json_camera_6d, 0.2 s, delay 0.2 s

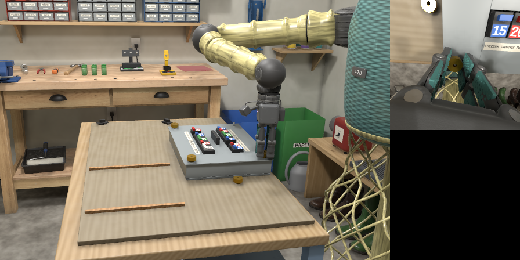R 210 59 1258, -2 95 30, 5 -30 95, 24. Base. Camera 528, 2 -95 -31
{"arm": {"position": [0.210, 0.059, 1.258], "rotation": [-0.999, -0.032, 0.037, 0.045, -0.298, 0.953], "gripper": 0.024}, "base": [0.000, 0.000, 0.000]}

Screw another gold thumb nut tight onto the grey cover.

{"arm": {"position": [0.210, 0.059, 1.258], "rotation": [-1.000, -0.018, -0.011, -0.005, -0.300, 0.954], "gripper": 0.044}, "base": [0.000, 0.000, 0.000]}
